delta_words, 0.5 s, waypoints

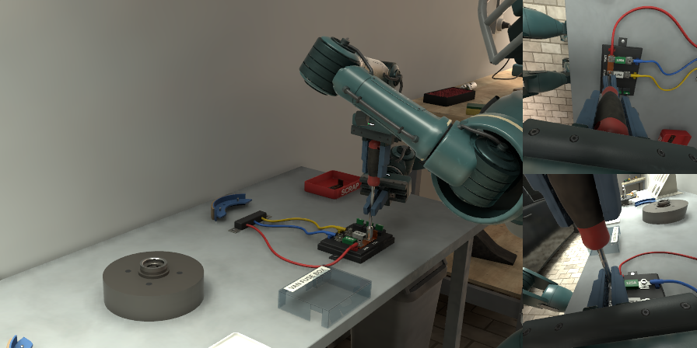R 259 550 1438, -46 30 -84, -88 0 48, 6. L 260 457 1440, 0 100 0, -68 0 74, 33. Base. Camera 652, 1 31 95, 100 -2 0

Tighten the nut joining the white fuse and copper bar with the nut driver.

R right 0 tipaway 0 open 1 L right 0 cw 30 close 32 B500500500
